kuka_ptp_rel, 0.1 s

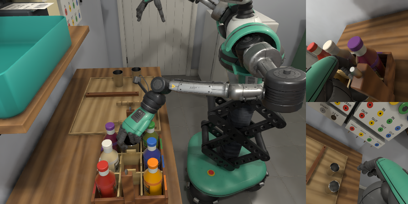R joints 126 25 -76 100 -99 100 -107, 484 -4 371, 0 0 -100, 100 0 0, 96, tips 15 -12 123, 21 106 124, 4 106 125, -13 107 122, -28 104 102. L joints 73 100 -70 114 56 -64 79, 461 522 103, 9 -6 -99, -62 -78 0, 52, tips 14 -13 125, 23 -81 125, 6 -79 125, -10 -42 56, -22 -42 51. Torso joints 192. Base. Camera 299 1026 641, 14 -80 -58, -99 -17 0

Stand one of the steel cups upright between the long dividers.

L: GRIP(53.7)
